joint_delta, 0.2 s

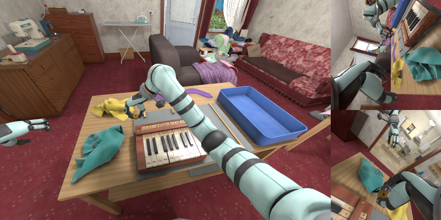R joints 66 14 -18 88 100 -117 14, 527 21 187, 1 4 -100, 17 98 4, 18, tips 13 24 104, 18 54 105, 3 54 105. L joints 4 80 16 129 91 -56 -3, 467 325 216, 49 11 -87, -58 78 -24, 42, tips 10 -12 104, 18 -67 105, 3 -67 105. Torso joints 201. Base. Head -12 33. Camera 173 -17 547, 70 -17 -69, -20 -98 4

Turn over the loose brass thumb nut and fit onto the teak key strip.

R493498499500493505492485t500507498i499496498m500498500 L500500500500500500500499t500500500i500499499m500499500 E501500
